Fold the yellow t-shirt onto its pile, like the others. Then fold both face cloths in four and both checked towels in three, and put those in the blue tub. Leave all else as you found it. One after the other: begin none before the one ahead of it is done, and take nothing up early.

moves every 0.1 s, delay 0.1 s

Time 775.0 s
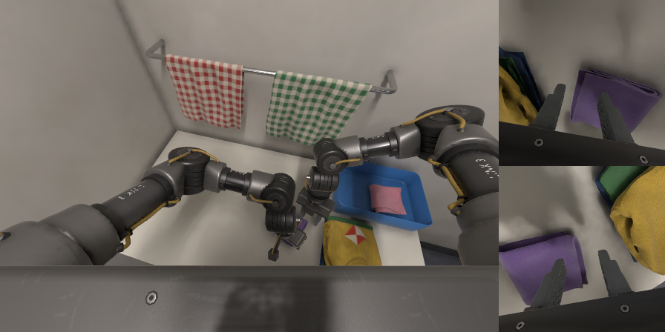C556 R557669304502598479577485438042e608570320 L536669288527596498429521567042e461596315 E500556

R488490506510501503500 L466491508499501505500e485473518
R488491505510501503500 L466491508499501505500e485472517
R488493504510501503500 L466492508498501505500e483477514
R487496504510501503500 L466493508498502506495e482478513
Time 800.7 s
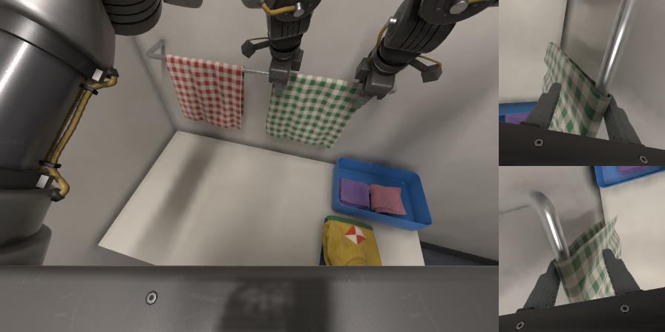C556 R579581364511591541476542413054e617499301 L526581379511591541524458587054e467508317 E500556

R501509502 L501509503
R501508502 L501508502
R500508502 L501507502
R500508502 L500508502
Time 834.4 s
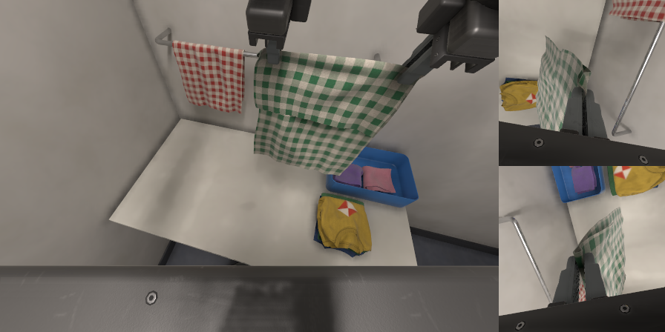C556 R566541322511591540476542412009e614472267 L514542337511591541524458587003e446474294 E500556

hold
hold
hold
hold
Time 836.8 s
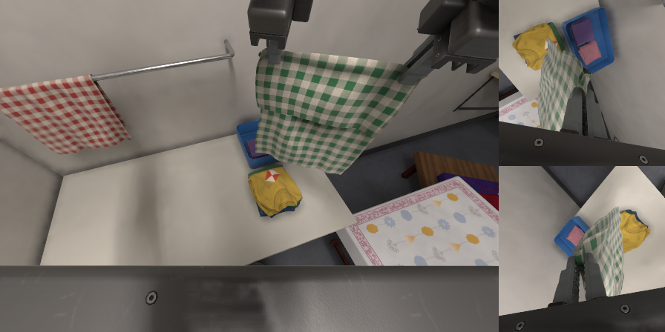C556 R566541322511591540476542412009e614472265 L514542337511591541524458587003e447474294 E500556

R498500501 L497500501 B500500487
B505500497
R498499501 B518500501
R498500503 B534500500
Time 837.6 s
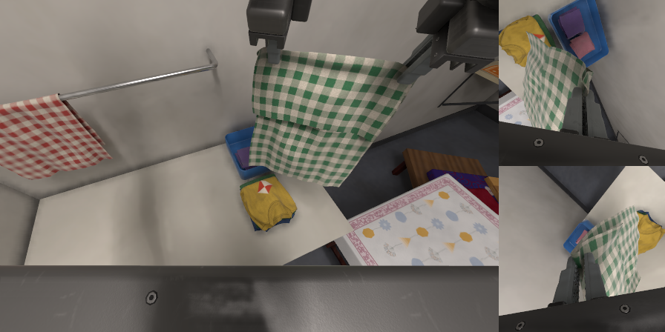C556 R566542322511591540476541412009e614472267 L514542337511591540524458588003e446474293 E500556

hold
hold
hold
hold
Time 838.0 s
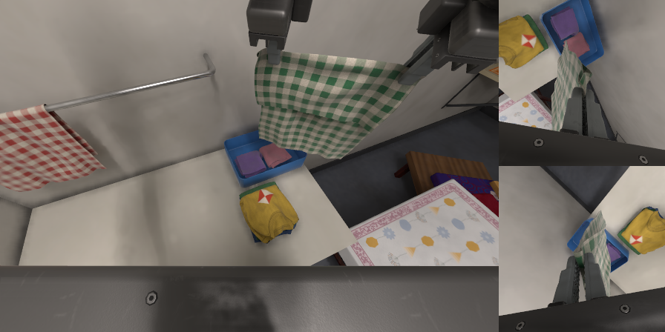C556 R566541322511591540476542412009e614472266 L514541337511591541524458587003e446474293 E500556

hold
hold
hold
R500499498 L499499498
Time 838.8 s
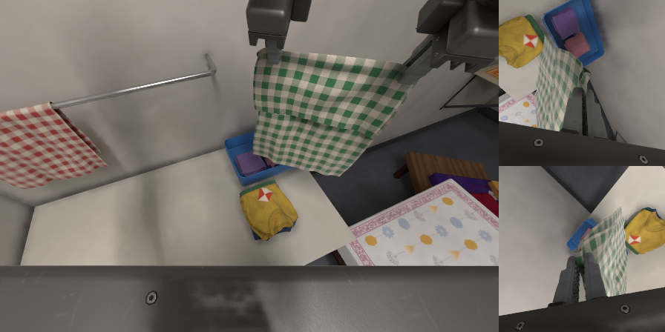C556 R566541323511591541476542413009e614472268 L514541337511591541524457587003e446474295 E500556

hold
hold
hold
hold
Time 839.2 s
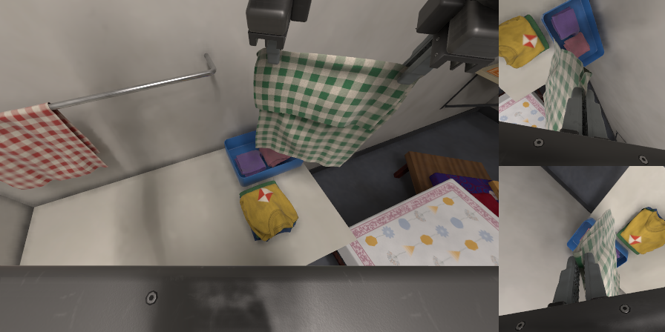C556 R566542322511591540476541412009e614472266 L514542337511591540524458588003e446474293 E500556

hold
hold
L500501502
hold
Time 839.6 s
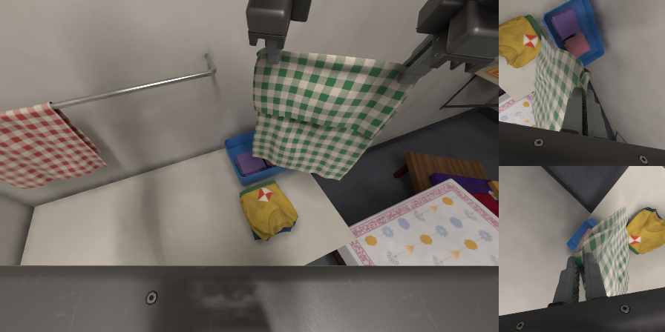C556 R566541322511591540476542412009e614472267 L514542337511591541524458587003e446474294 E500556

hold
hold
hold
hold
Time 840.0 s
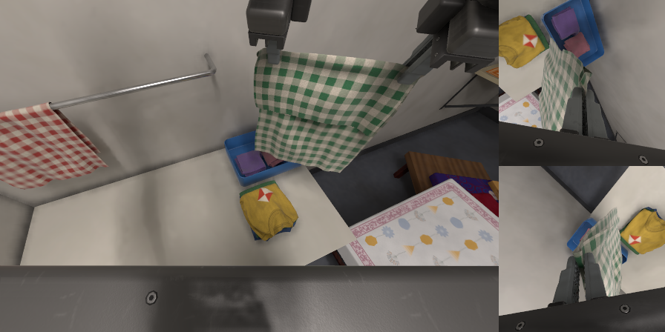C556 R566541322511591540476542412009e614472267 L514542337511591541524458587003e446474294 E500556

hold
hold
R500500500
hold
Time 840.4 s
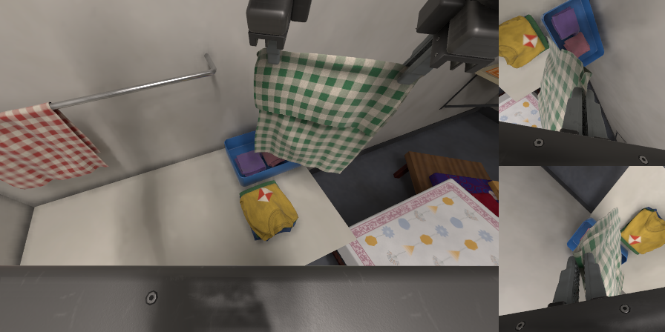C556 R566541322511591540476542412009e614472267 L514542337511591541524458587003e446474293 E500556

hold
hold
hold
hold
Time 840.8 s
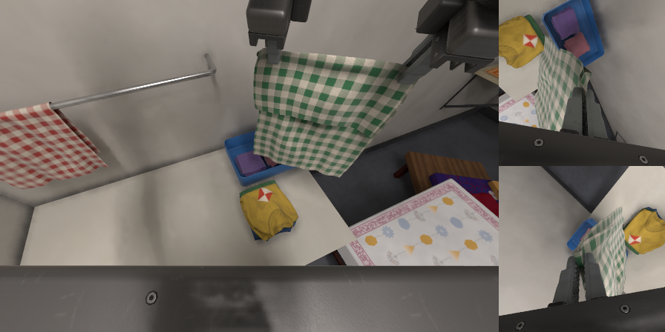C556 R566541323511591540476542412009e614472267 L514542337511591541524458587003e446474294 E500556

hold
hold
hold
hold
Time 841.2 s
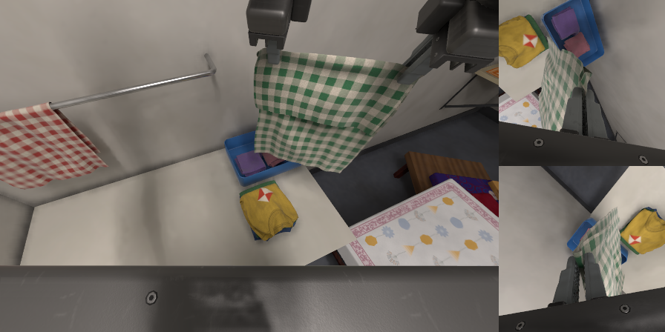C556 R566541323511591540476542412009e614472267 L514542337511591541524458587003e446474294 E500556

hold
hold
hold
hold
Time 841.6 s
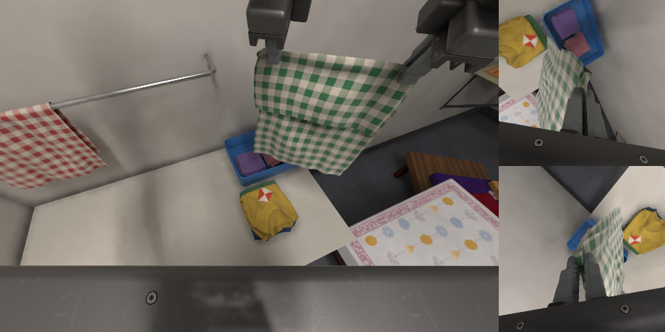C556 R566541323511591540476542412009e614472267 L514542337511591541524458587003e446474294 E500556

hold
hold
hold
hold
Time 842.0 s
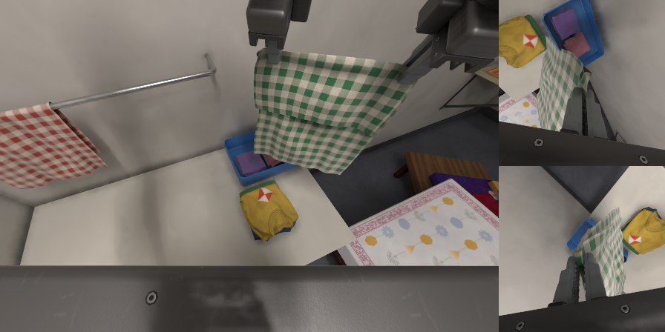C556 R566541323511591540476542412009e614472267 L514542337511591541524458587003e446474294 E500556

hold
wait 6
R499501504500499500500 L499501501500499500500
R499503508499498500500 L497502503499498500500
R499505513499496500500 L496504506499496500500
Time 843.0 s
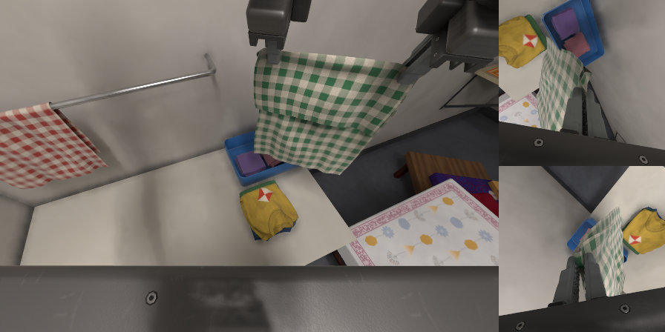C556 R566542324511591540477541412009e614472269 L513542338511591541523458588003e446474294 E500556

R498506517499495500500 L495506508499495501500e504500499
R497508520499494500500 L495508509499494501500e506499497
R497509521500494500500 L495508509499494501500e505500499
R497509521500493500500 L495509509499494500500e505502503
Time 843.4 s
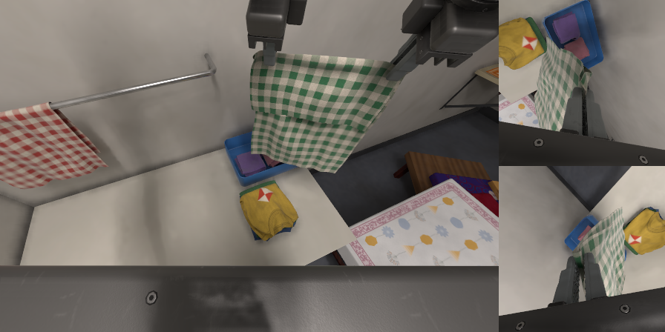C556 R565545331507592539483540410009e613475275 L511545341507592540516460590003e448474294 E500556

R497509521499493500500 L495510509498494500500
R497511521499494501500 L495511509498494500500
R496512521499494501500 L495512509499493500500
R497512521499494500500 L495512509499493500500
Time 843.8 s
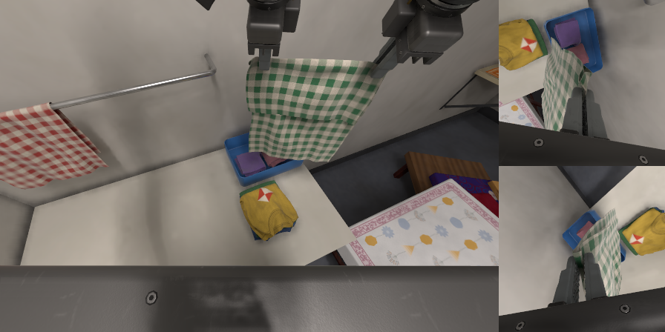C556 R564550340503593538492538408009e613479282 L509549345503593538508462592003e450477297 E500556

R497511520499494500500 L495512508498494501500
R496512519498493500500 L495512508498494501500
R496512520499493500500e494507513 L496512508499494500500
R496513520499494500500 L497513508499494500500
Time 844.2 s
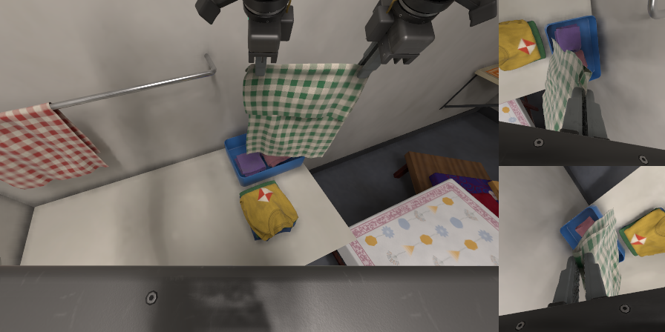C556 R562555349499594535501535406009e611483289 L508555349499593536499464593003e451481300 E500556

R496513520499494500500 L496513508498494500500
R496513519499494500500 L496512508498494500500
R496513519499494500500 L497513508499494500500
R496513519499494500500 L497513508499494500500
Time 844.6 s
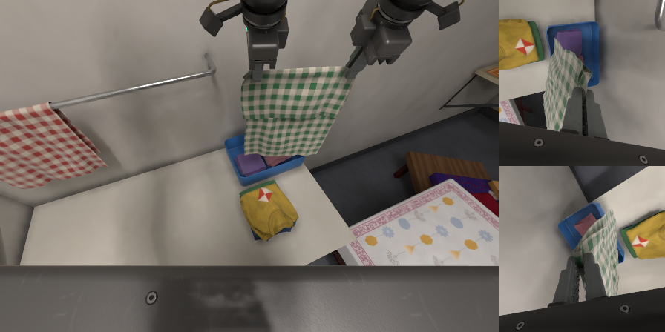C556 R560560358496594533510533406009e609487295 L506560352496594533491467594003e453484304 E500556

R495513519499494500500 L496514507499494500500
R495513519499495500500 L497513507499494499500
R495513519499495499500 L497514508498494499500
R495514519499494499500 L497514508498494500500
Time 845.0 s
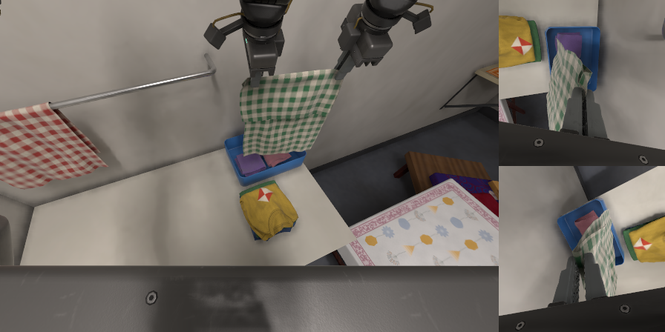C556 R558566366494595531518531407009e605491302 L505566356494595531482469593003e455489307 E500556

R495514518499494500500 L497514508499494500500
R496514518499494500500 L498514508499494500500
R496513518499495500500e488507512 L498514507499494499500
R495514518499495500500 L498514507499494499500
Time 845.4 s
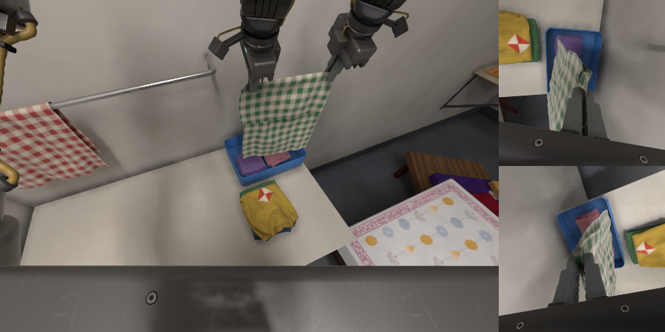C556 R556573374492596528527529408009e600495308 L504573359492596528474471592003e457494311 E500556

R494514517499494500500 L497514508499494500500
R495513516499495499500e489515514 L498513507499495500500
R496511515499496499500e491516513 L499512506499496499500e504507503
R497509512500496500500 L499509505499497500500
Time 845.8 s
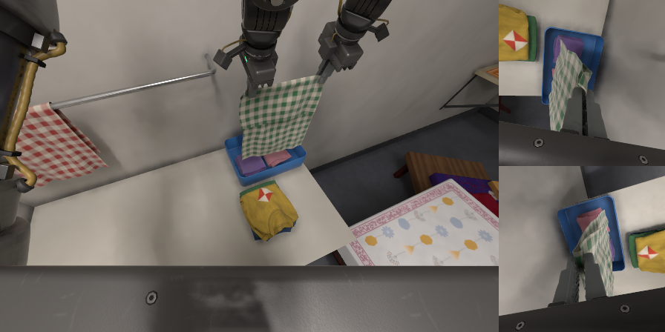C556 R554578382491596525534527410009e595501314 L503579362490596526466473590003e459498313 E500556

R497506508500497500500 L499506503499497500500
R499503503
hold
hold
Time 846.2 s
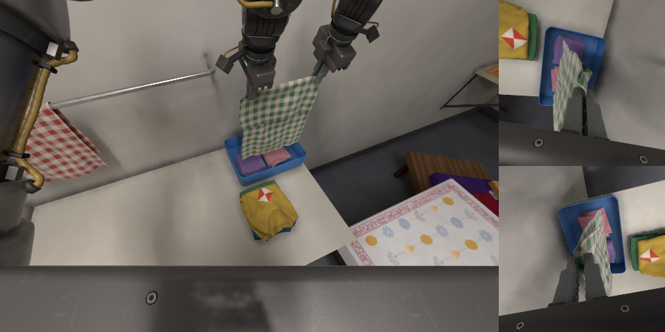C556 R553581385490597524537526411009e593503315 L503581364490597524463474589003e460499314 E500556

hold
hold
R500500500
hold
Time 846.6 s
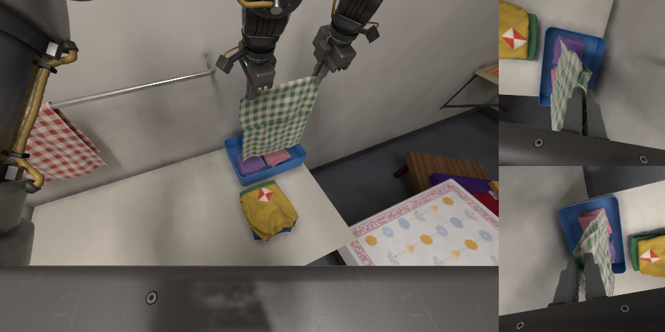C556 R553581385490596524537526411009e593503315 L503581364490597524463474589003e460499314 E500556

hold
hold
hold
L500500500
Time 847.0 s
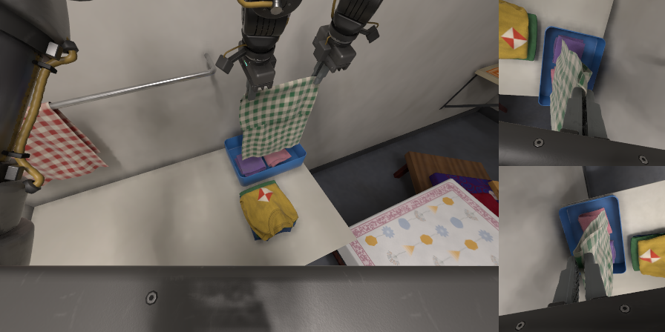C556 R553581385490596524537526411009e593503315 L503581364490597524463474589003e460499314 E500556

hold
hold
hold
hold
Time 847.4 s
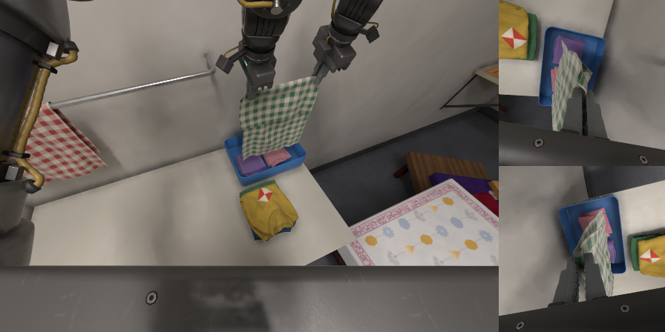C556 R553581385490596524537526411009e593503315 L503581364490597524463474589003e460499314 E500556

hold
hold
hold
hold
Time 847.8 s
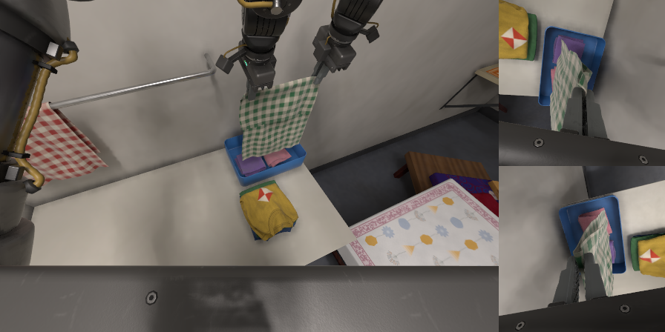C556 R553581385490596524537526411009e593503315 L503581364490597524463474589003e460499314 E500556

hold
hold
hold
hold
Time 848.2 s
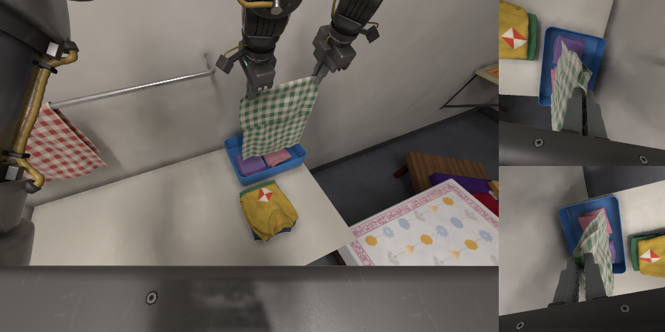C556 R553581385490596524537526411009e593503315 L503581364490597524463474589003e460499314 E500556

hold
hold
R500502499 L500502499
R500505499 L500506499
R501509498 L501509498
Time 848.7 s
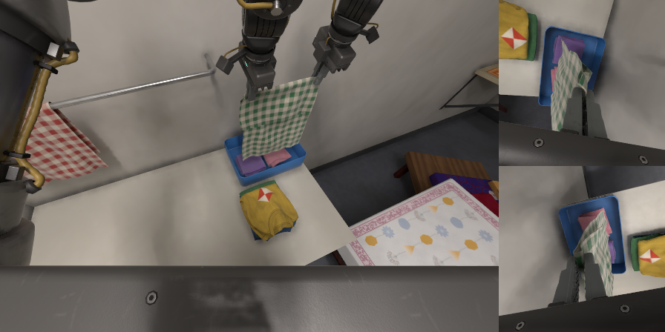C556 R553582385490596524537526411009e594503316 L503582364490596524463474589003e460500314 E500556

R501512498 L501512498
R502514498 L501514498
R502515498 L501515498
R501516497 L502516497
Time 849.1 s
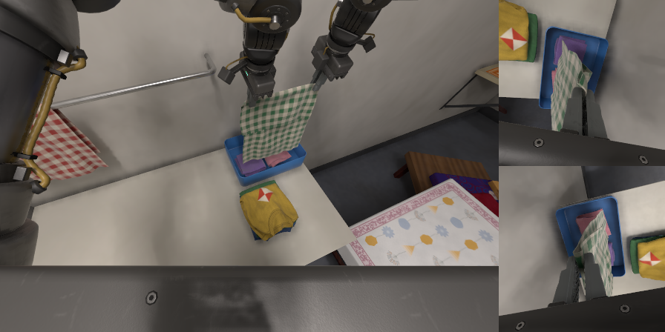C556 R554588384490597524537526411009e596506317 L503588363490597524463474589003e459503316 E500556

R501516497 L501516497
R501516498 L501516498
R501515498 L500515498
R500516498 L500516498
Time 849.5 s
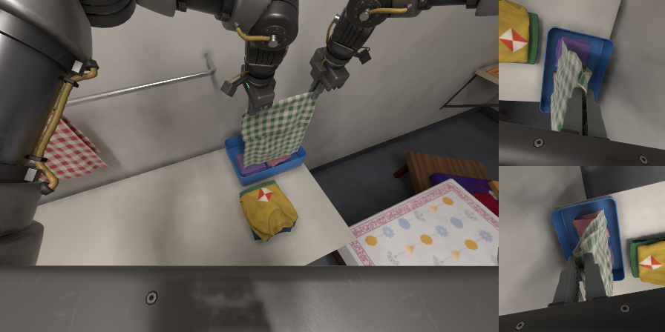C556 R554595383490597524537526411009e597510318 L504595362490596524463474589003e460507318 E500556

R500516498 L500516498
R501516498 L501516498
R501516498 L501516498
R500516499 L500516499
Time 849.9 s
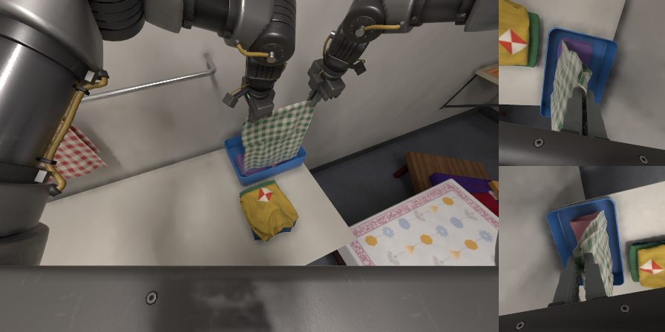C556 R554602382490596524537526411009e599514319 L504602361490596524463474589003e460512320 E500556

R500515501 L500515500
R499514503 L498515503e501507503
R497514506501500501500 L497513506
R496514509 L496513509501500500500
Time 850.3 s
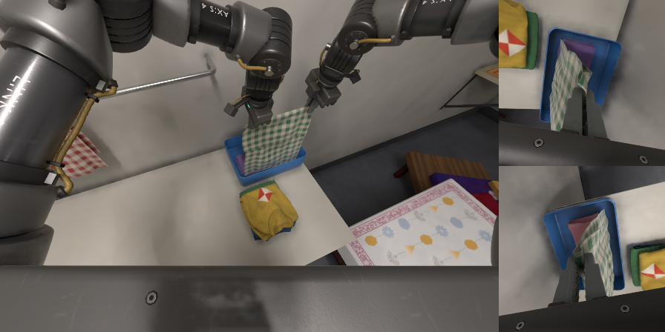C556 R554609383489596525537527411009e598519321 L504609362490596524463474589003e461516322 E500556

R496513510501500500500 L496513510
R496512510502500500500e496515506 L495513510502500500500
R495512510 L495512509502500501500
R496512509502500501500 L496511509502500501500
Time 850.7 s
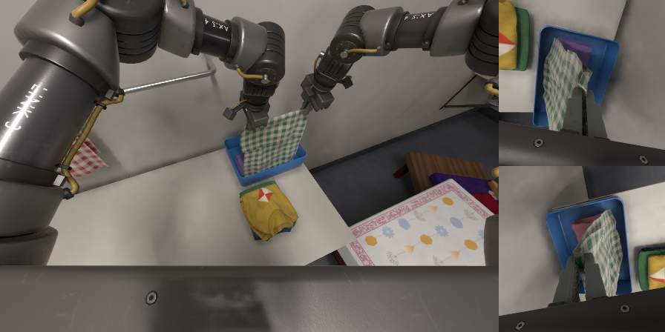C556 R552614388489596526537528411009e596525324 L502615367489596526463472589003e461520323 E500556

R496511510503500501500 L496511510502500501500
R496510510 L496511510502500501500
R496510511502500501500 L496511511
R495511511502500501500 L495511512502500500500e497515505
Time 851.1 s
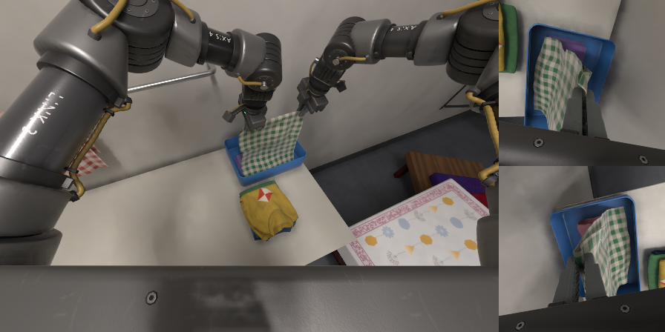C556 R550619392488595529536532412009e593530326 L500619371488595528463469588003e462525324 E500556

R494511512502500501500 L495511511502500501500e496515504
R495510512502500501500 L494510511502500501500
R495509511503500501500 L495510512502500501500
R496510511 L495509512503500501500e499513503
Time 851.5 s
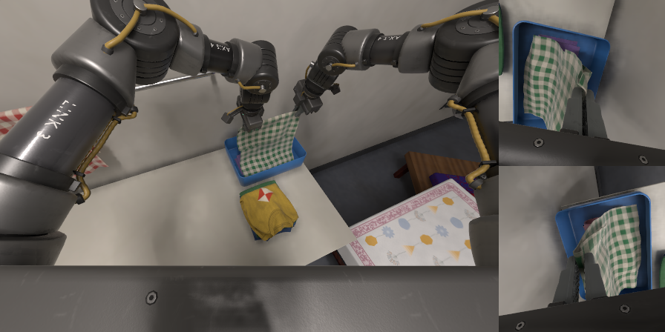C556 R548624397486594532536535413009e590534327 L498624377487594531464466587003e461530326 E500556

R495510512502500500500 L495510511e497517504
R495510512502500501500 L494510512502500500500
R495510512502500501500 L494510512502500501500
R495509512503500501500 L495509511502500501500
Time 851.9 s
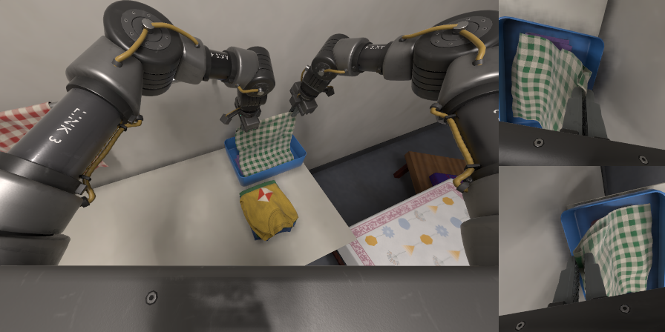C556 R546628403485593534536537414009e586539329 L496628382486593534464463586003e461536327 E500556

R496510511 L496510511503500501500
R496509511502501501500 L496509511e499516502
R495510511503500501500 L495510511502500501500e497519502
R495510512 L494510512502500501500e497520502
